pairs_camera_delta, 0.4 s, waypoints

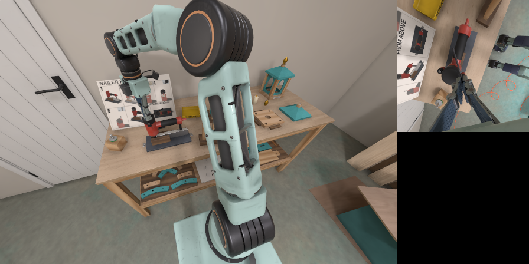R -234 -73 604, 0 69 72, 75 47 -46, 3. Base. Camera 616, 0 -69 -72

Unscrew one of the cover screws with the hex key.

position x=+1 y=+2 z=-2 rotation rx=+0.0 ry=+35.9 rz=+37.6 grip=-3 | base forward=+0 left=+0 turn_left=+0.0
